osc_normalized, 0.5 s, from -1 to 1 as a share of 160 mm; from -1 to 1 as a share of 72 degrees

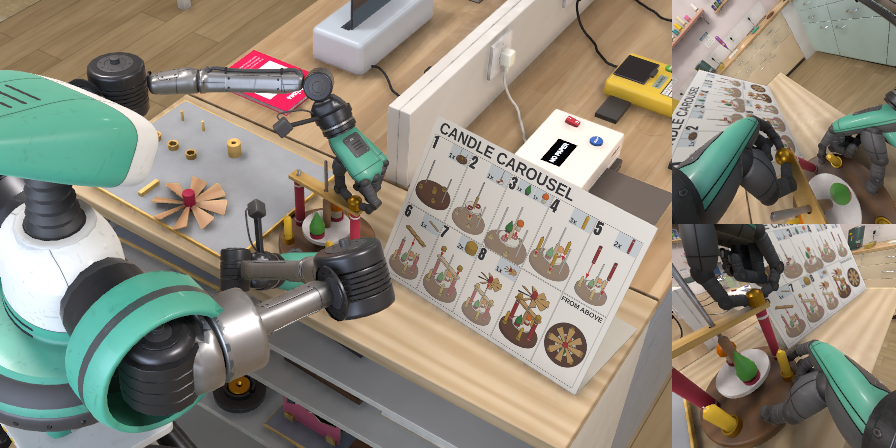R 489 59 30, 59 48 -65, 64 -77 2, 49, tips 23 4 125, 20 92 126, 6 44 72, -10 40 65, -21 39 59. L 552 35 140, 0 0 -100, -9 100 0, 10, tips 17 -30 107, 18 -65 107, 7 -45 62, -10 -43 56, -22 -42 51. Base. Camera -289 -935 1277, 47 57 -68, 77 -64 -1

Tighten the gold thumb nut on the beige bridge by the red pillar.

[0.000, 0.000, 0.000, 0.000, 0.000, 0.000, -0.04, 0.000, 0.000, 0.000, 0.000, 0.000, 0.000, 0.000, 0.000, 0.000, 0.000, 0.000, 0.000, 0.000, 0.000, 0.000, -0.008, -0.010, 0.005, -0.007, -0.002, -0.368, 1.00, 0.000, 0.000, 0.000, 0.000, 0.000, 0.000, 0.000, 0.000, 0.000, 0.000, 0.000, 0.000, 0.000, 0.000, 0.000, 0.000, 0.000, 0.000]
